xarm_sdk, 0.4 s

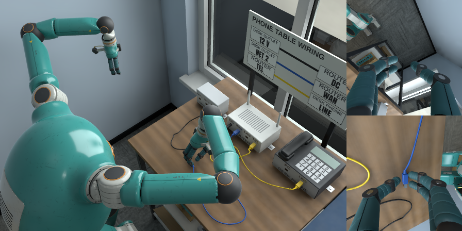R 425 -198 37, -30 5 -95, -94 14 31, 17, tips 0 -17 146, 12 17 147, -12 17 147. L 438 365 134, 0 -1 -100, 56 83 -1, 28, tips 0 23 146, 12 -22 147, -12 -22 146. Base. Camera -48 -783 1175, 37 54 -76, 78 -62 -7
right.set_servo_cartesian([425.0, -198.2, 37.2, 162.1, 0.3, -98.6])
right.set_gripper_position(111)
right.move_thumb(0.0, -16.8, 145.8)
right.move_index(11.5, 16.9, 146.8)
right.move_middle(-11.5, 16.9, 146.6)
left.set_servo_cartesian([438.0, 364.5, 133.7, -179.4, 0.4, 145.7])
left.set_gripper_position(186)
left.move_thumb(0.0, 22.8, 145.6)
left.move_index(11.5, -21.6, 146.5)
left.move_middle(-11.5, -22.0, 146.4)
base.move(0.0, 0.0, 0.0)

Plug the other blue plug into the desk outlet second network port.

right.set_servo_cartesian([425.2, -197.1, 31.8, 162.1, 0.3, -99.1])
right.set_gripper_position(44)
right.move_thumb(0.0, -8.9, 143.4)
right.move_index(11.5, 10.8, 145.5)
right.move_middle(-11.5, 11.8, 145.3)
left.set_servo_cartesian([438.0, 364.5, 133.8, -179.4, 0.4, 145.7])
left.move_thumb(0.0, 23.6, 145.6)
left.move_index(11.5, -22.3, 146.2)
left.move_middle(-11.5, -22.1, 146.1)
